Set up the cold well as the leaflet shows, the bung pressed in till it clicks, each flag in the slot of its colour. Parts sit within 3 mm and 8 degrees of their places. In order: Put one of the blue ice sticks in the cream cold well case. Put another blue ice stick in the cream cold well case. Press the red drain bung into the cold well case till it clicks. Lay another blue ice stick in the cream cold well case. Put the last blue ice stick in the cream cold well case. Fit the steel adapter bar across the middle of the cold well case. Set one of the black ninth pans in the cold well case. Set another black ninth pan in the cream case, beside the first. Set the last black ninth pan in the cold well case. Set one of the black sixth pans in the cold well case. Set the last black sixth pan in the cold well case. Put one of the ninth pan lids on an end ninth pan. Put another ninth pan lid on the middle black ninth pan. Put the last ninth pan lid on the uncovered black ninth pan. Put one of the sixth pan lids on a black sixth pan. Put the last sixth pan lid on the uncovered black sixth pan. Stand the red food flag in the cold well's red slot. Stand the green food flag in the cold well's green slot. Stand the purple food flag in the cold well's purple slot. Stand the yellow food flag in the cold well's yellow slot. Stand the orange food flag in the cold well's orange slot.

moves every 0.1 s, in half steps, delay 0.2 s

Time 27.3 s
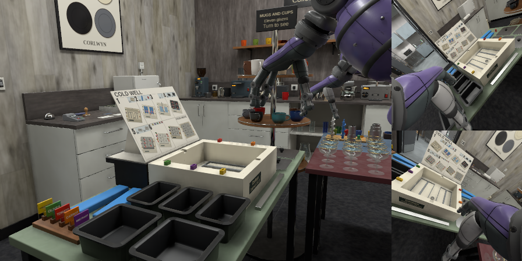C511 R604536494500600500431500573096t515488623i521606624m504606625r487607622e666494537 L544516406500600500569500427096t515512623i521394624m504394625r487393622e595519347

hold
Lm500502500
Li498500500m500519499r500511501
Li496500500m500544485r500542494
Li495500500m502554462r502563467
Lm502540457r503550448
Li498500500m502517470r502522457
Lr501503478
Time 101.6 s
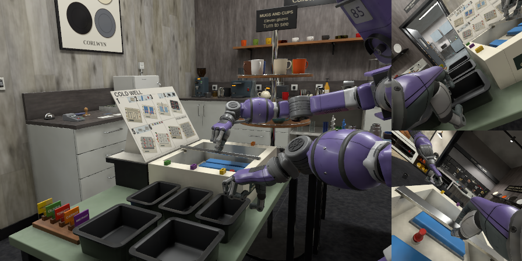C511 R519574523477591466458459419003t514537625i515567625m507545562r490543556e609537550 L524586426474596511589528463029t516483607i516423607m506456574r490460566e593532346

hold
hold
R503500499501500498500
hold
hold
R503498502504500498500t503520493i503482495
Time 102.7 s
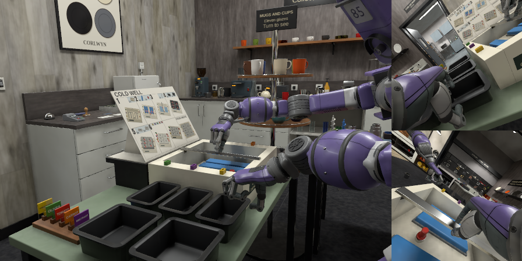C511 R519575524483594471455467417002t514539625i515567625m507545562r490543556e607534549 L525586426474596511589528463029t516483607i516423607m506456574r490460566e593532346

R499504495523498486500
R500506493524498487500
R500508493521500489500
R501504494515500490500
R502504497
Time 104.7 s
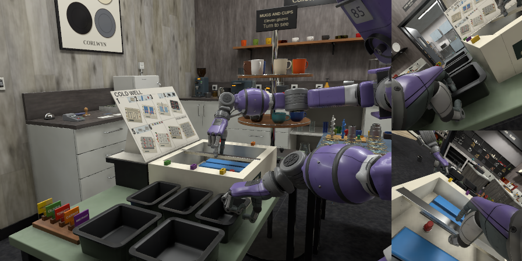C511 R519576523497600496453495412024t515521624i515577626m507544570r490542562e601528543 L522595427474596511589528463010t518472606i518438608m506456574r490460566e591536348

R502488501i500497500r500499502 Lt500496500i500505500
R502470504e504478509 Lt500496500i501505500
R508464514500508500500 Lt500496500i501505500
R517470526500516500500 Lt500496500i501505500
R529478541499524502500 Lt500496500i500500499
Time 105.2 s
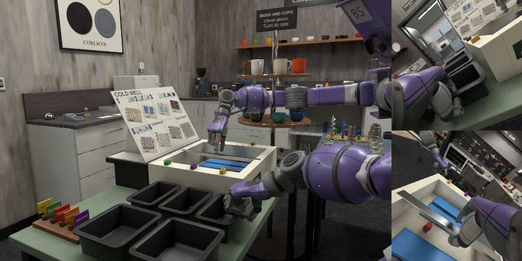C511 R519571524497600496451495413022t515521624i515573626m507544574r490540566e603525545 L522595427474596511589528463001t517467607i519445608m506456574r490460566e591536348

R536480552496532502500 Lt500496500i499499500
R542480558496536502500 Lt500496500
R541480557496534502500 Lt501497497i501504498m500500499r500500499
R540478559496536502500 Lt502489492i503513492m500500497r500500498
R540478559497536501500e571480545 Lt503481485i505519485r500500497
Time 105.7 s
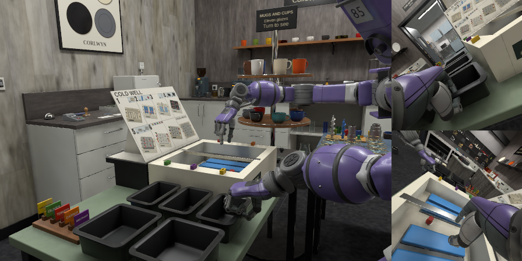C511 R529566538494600495428493431022t515521624i515573626m507544574r490540566e620523563 L522596427474596511589528463000t518462607i519446608m506456574r490460566e591536348

R542478558499536502500 Lt503479485i504519485m500500497r500500497
R541480557498534503500 Lt503478484i505520484m500500497r500500497
R541480560498536503500 L500492500i505521484m500500497r500500497
R541478560499536502500 L500480500t503478484m500500497r500500497
R541478560499536502500 L500456500m500500497r500500497
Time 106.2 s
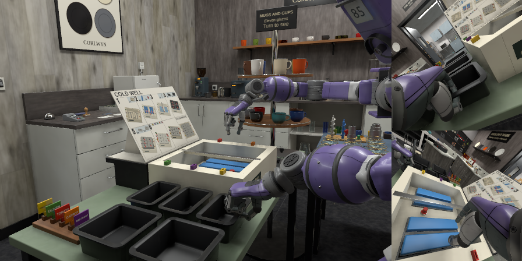C511 R540559555490599496408489462022t515521624i515573626m507544574r490540566e638520574 L522595427474596511589528463000t518462606i519448608m506456569r490460561e591536348

R541480557498536503500 L502434501
R541480557498536503500 L499414506m500500497r500499498
R541480557499534502500 L495400513
R541478560501536503500 L490396524e480470509
R541478560501536503500 L487402537m500499498r500499499
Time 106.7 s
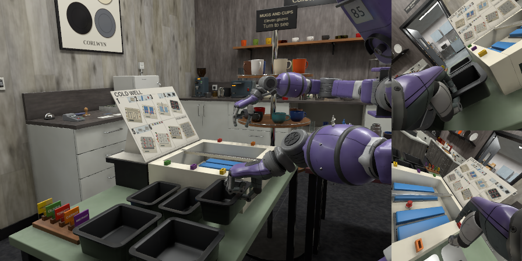C511 R550554569487599498401487491022t515521624i515573626m507544574r490540566e654518578 L522577428474596511589528463000t518462607i519448608m506456565r490459558e591530347

R541480560501536503500 L480418558
R540480559501536503500 L472444579
R539480556501534503500 L464468595r500499499
R535482551501532503500 L462488603499500502500
R530484543502528501500 L461496607e438512600
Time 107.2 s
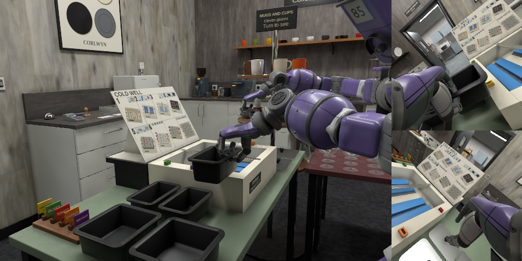C511 R562548586484599504405483526022t515521624i515573626m507544574r490540566e666517579 L514559448475596511589527463000t518462607i519448608m506455563r490458556e577529360

R521488531502520501500 L462500606e448504599
R513494517500510500500 L461500605e457502600
R506498506500504500500 L461500605e465500602
L462498603
R500500500 L462498603
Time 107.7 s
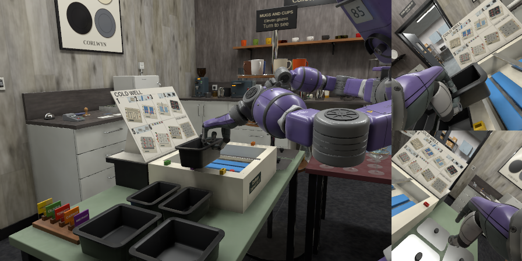C511 R566546592484598507409482538022t515521624i515573626m507544574r490540566e670516579 L504558476475596510589527463000t518462607i519448608m506455563r490457556e563530388

L461500605
L460502606
L463506597
L470510582
L477520558
